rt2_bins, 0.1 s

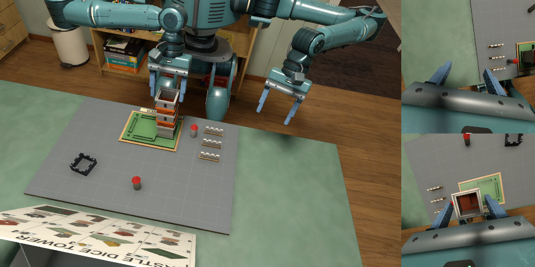R 428 -25 995, 30 0 -95, -1 -100 -1, 74. L 427 288 997, 36 -12 -92, -34 -94 -1, 74. Base. Camera 982 109 1520, -64 -2 -77, -16 98 10

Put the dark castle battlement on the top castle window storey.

0 131 124 138 127 128 126 69 128 128 128 128 128 128 83 128 128 128
